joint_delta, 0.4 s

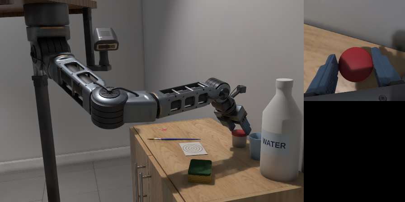R joints 43 69 -85 87 79 -54 164, 983 105 66, 38 54 -75, 82 -57 1, 56. Torso joints 229. Camera 917 -1006 428, -23 95 -22, 97 22 -3

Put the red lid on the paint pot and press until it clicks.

R498493497493497503494494
